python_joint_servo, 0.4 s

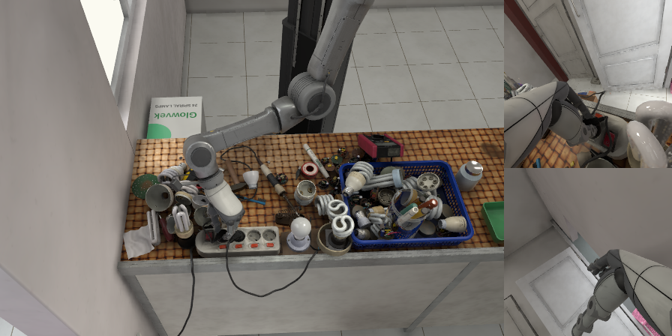R joints 68 15 -24 106 31 -49 100, 664 128 836, 5 100 -4, 95 -4 32, 104, tips 9 -10 133, 25 112 135, 7 113 135, -11 113 131. L joints 25 6 -24 65 -21 -95 123, 640 277 66, 19 2 -98, 5 -100 -1, 3, tips 16 -37 133, 18 -64 135, 7 -48 68, -11 -47 60. Torso joints 882. Camera 998 716 1144, -43 -39 -81, -68 74 0
right.servo_j([1.195, 0.270, -0.413, 1.845, 0.540, -0.855, 1.753])
right.gripper.move(0.104)
right.move_thumb(0.009, -0.010, 0.133)
right.move_index(0.025, 0.112, 0.135)
right.move_middle(0.007, 0.113, 0.135)
right.move_ring(-0.011, 0.113, 0.131)
left.servo_j([0.439, 0.113, -0.425, 1.142, -0.363, -1.662, 2.143])
left.gripper.move(0.003)
left.move_thumb(0.016, -0.037, 0.133)
left.move_index(0.018, -0.064, 0.135)
left.move_middle(0.007, -0.048, 0.068)
left.move_ring(-0.011, -0.047, 0.060)
torso.move(0.882)

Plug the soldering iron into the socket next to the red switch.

left.servo_j([0.433, 0.113, -0.425, 1.147, -0.366, -1.662, 2.144])
left.gripper.move(0.000)
left.move_thumb(0.024, -0.067, 0.120)
left.move_index(0.022, -0.035, 0.121)
